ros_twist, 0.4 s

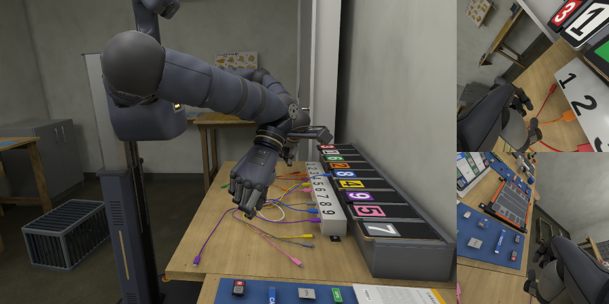R 385 -414 147, -18 7 -98, -36 -93 0, 6, tips 17 32 106, 18 62 108, 6 44 74, -10 40 66, -21 39 59. L 492 151 57, -19 -2 -98, 12 -99 0, 7, tips 17 -31 107, 18 -63 108, 6 -44 73, -10 -40 66, -21 -39 59. Base. Camera 412 -941 432, -13 95 -28, 99 12 -5

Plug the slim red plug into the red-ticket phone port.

right_twist: {linear: {x: 0.000, y: 0.000, z: 0.000}, angular: {x: 0.00, y: 0.00, z: 0.00}}
right_gripper: {position: 0.007}
right_thumb: {thumb_x: 0.000, thumb_y: 0.000, thumb_z: 0.000}
right_index: {index_x: 0.000, index_y: 0.000, index_z: 0.000}
right_middle: {middle_x: 0.000, middle_y: 0.000, middle_z: 0.000}
right_ring: {ring_x: 0.000, ring_y: 0.000, ring_z: 0.000}
right_little: {little_x: 0.000, little_y: 0.000, little_z: 0.000}
left_twist: {linear: {x: -0.112, y: 0.101, z: -0.002}, angular: {x: 0.00, y: -0.01, z: 0.63}}
left_gripper: {position: 0.007}
left_thumb: {thumb_x: 0.000, thumb_y: 0.000, thumb_z: 0.000}
left_index: {index_x: 0.000, index_y: 0.000, index_z: 0.000}
left_middle: {middle_x: 0.000, middle_y: 0.000, middle_z: 0.000}
left_ring: {ring_x: 0.000, ring_y: 0.000, ring_z: 0.000}
left_little: {little_x: 0.000, little_y: 0.000, little_z: 0.000}
cmd_vel: {linear: {x: 0.000, y: 0.000}, angular: {z: 0.000}}
